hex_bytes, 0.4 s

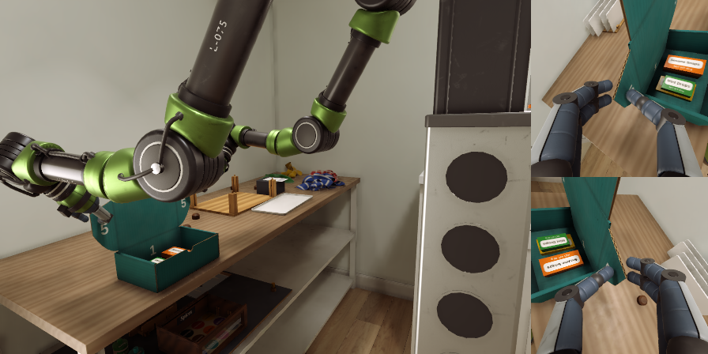R -255 223 1029, -76 61 -24, -53 -36 77, 17, tips 0 -17 145, 12 18 147, -12 17 147. L -418 225 758, -15 61 78, 93 36 -11, 19, tips 0 18 145, 12 -18 146, -12 -18 147. Base. Camera 407, -1 18 98, 100 3 0

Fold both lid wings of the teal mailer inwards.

8057EA811800800800E8080082D7EB8007F67F58007F67F57FE81480B800800800EEC8007F67FF80080980180080F804800800800
